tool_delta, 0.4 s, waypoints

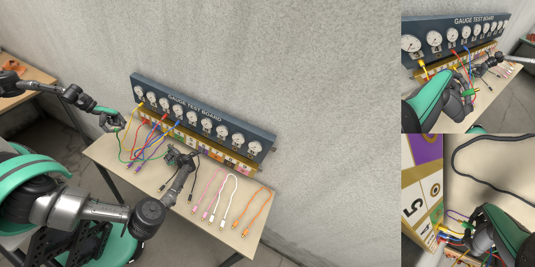R -100 880 615, -64 1 77, 1 100 -1, 2, tips 18 35 105, 18 59 106, 6 45 63, -10 43 56, -22 42 51. L -304 702 553, 30 75 -58, -78 -15 -60, 2, tips 16 -35 105, 20 -60 108, 6 -45 62, -10 -44 56, -22 -43 50. Base. Camera 967, 7 77 63, 100 -8 0

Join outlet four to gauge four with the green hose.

R510499502501499498498t503519489i505479485m500500500r500500500l500500500 L500500500500500500498t503490496i501510494m500499499r500500500l501500500 B500500500
